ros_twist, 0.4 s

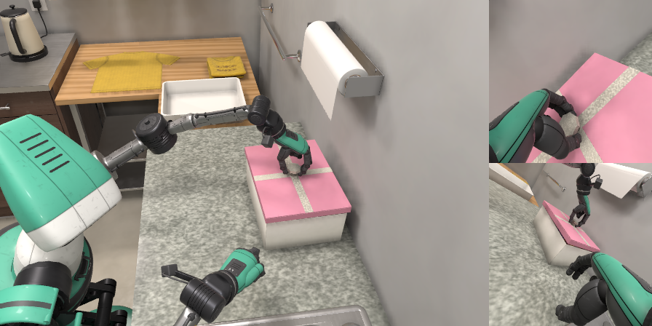R 575 -148 119, 22 27 -94, 58 74 35, 54, tips 15 12 124, 24 81 126, 7 81 125, -10 40 66, -21 39 60. L 760 160 156, 0 1 -100, -99 13 1, 24, tips 15 -26 123, 23 -66 124, 6 -65 125, -10 -43 56, -22 -42 51. Base. Camera 508 -664 890, 10 76 -64, 99 -13 0

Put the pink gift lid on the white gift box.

right_twist: {linear: {x: 0.000, y: 0.000, z: 0.000}, angular: {x: 0.00, y: 0.00, z: 0.00}}
right_gripper: {position: 0.054}
right_thumb: {thumb_x: 0.000, thumb_y: 0.000, thumb_z: 0.000}
right_index: {index_x: 0.000, index_y: 0.000, index_z: 0.000}
right_middle: {middle_x: 0.000, middle_y: 0.000, middle_z: 0.000}
right_ring: {ring_x: 0.000, ring_y: 0.000, ring_z: 0.000}
right_little: {little_x: 0.000, little_y: 0.000, little_z: 0.000}
left_twist: {linear: {x: 0.000, y: -0.004, z: 0.000}, angular: {x: 0.02, y: 0.00, z: -0.01}}
left_gripper: {position: 0.009}
left_thumb: {thumb_x: 0.000, thumb_y: 0.000, thumb_z: 0.000}
left_index: {index_x: 0.000, index_y: 0.000, index_z: 0.000}
left_middle: {middle_x: 0.000, middle_y: 0.000, middle_z: 0.000}
left_ring: {ring_x: 0.000, ring_y: 0.000, ring_z: 0.000}
left_little: {little_x: 0.000, little_y: 0.000, little_z: 0.000}
cmd_vel: {linear: {x: 0.000, y: 0.000}, angular: {z: 0.000}}
